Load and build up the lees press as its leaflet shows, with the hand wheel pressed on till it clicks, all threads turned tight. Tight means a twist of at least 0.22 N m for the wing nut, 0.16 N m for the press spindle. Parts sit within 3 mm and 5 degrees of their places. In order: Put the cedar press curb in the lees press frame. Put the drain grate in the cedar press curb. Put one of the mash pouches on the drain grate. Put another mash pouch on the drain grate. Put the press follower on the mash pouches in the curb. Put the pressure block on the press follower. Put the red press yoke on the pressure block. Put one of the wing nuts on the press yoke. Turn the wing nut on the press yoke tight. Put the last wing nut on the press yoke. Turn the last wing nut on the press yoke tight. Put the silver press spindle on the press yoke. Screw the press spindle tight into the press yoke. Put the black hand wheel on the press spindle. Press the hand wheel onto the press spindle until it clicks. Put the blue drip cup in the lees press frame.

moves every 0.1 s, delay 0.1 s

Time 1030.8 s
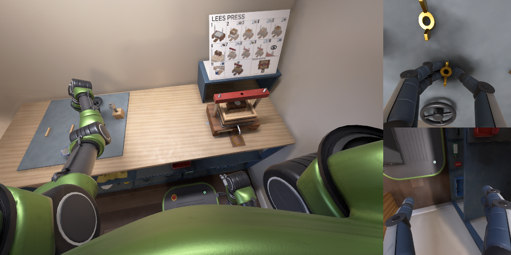C561 R549708262496597524485475596126t500425646i512574647m488574647e571629184 L341677365500600500409500458016t500517646i512484647m488484646e403617299 E491560

Lt500500499i500499499m500501500
Lt500493497i500506498m500503499
Lt500487494i500511496m500508497
Lt500482492i500514495m500511495
L501496499t500484493
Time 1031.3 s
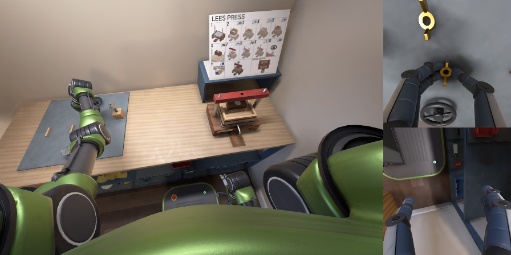C561 R549708262496597524485475596126t500425646i512574647m488574647e571629184 L342677365500600500409500458013t500515645i512486646m488485646e403617299 E491560

L502483499t500485494m500511496
L504465499
L512446499501503500500
L522433499500506500500
L535429498500509500500
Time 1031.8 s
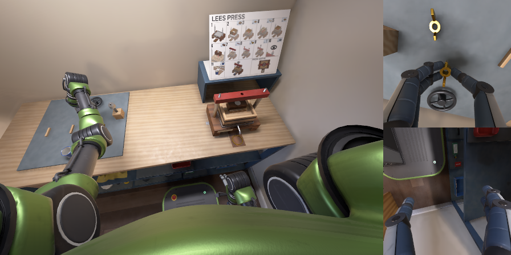C561 R549708262496597524485475596126t500425646i512574647m488574647e571629184 L344664365500600501408500460012t500514644i512485646m488485646e404618298 E491560

L546431498500512500500
L556439498500515500500
L565449498499517500500
L573461498499520500500
L578472498500522500500
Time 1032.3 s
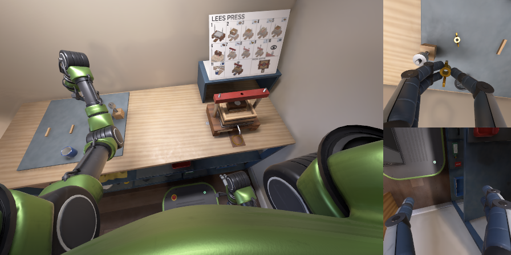C561 R549708262496597524485475596126t500425646i512574647m488574647e571629184 L366637365499600501402499480012t500514644i512485646m488485646e413623299 E491560

L582479498501524502500
L583482497502525504500
L583483497503525505500
L583483497504525505500
L583483497503525504500
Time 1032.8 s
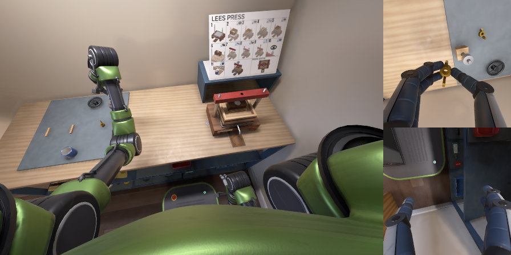C561 R549708262496597524485475596126t500425646i512574647m488574647e571629184 L402628365494600505402494516012t500514644i512485646m488485646e431632297 E491560

L582483497503524503500
L582483497502524503500
L581484497502523502500
L581483498502523502500t500487495i500514495m500512495
L581483498501522501500
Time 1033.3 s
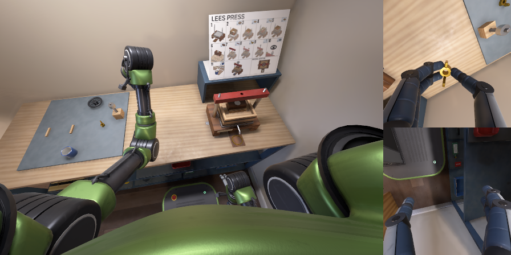C561 R548708262496597524485475596126t500425646i512574647m488574647e571629184 L438621364492599512415487551012t500514644i512485646m488485646e449635295 E491560

L581483498500522500500
L580483497500522500500
L580482497499522499500
L580482497498521499500
L580482498496521499500
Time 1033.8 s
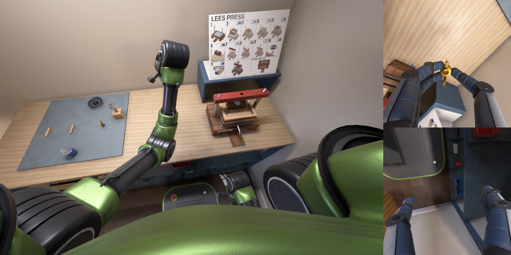C561 R548708262496597524485475596126t500425646i512574647m488574647e571629184 L475613364495599514437486576012t500515645i512486646m488486646e467631295 E491560

L581484498495520499500
L581486498493520499500
L581487498491519499500
L581489498492519499500
L581491498494520499500
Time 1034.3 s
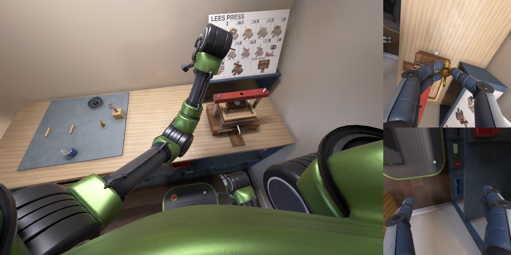C561 R548708262496597524485475596126t500425646i512574647m488574647e570629184 L511607364499600504463496593012t500515645i512486646m488486646e485618297 E491560

L581494498497522499500
L581495498499522499500
L579496498500522499500
L575496498501521499500
L560496498501517499500
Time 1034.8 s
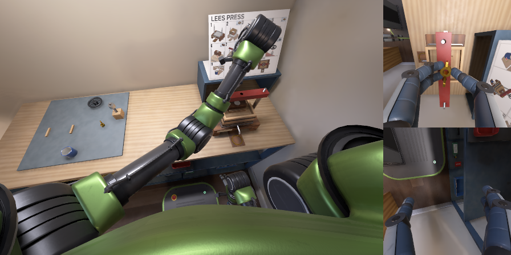C561 R548708262496597524485475596126t500425646i512574647m488574647e570629184 L548605364498600500495500600012t500515645i512486646m488486646e501603296 E491560

L544497498501512499500
L524498499501507499500
hold
hold
hold
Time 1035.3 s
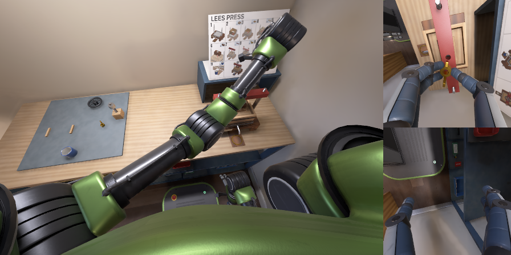C561 R548708262496597524485475596126t500425646i512574647m488574647e570629184 L563604364499600501510500599012t500515645i512486646m488486646e508592294 E491560

L498499499500500499500
L499499499
B500496500
B500486500
B501473501
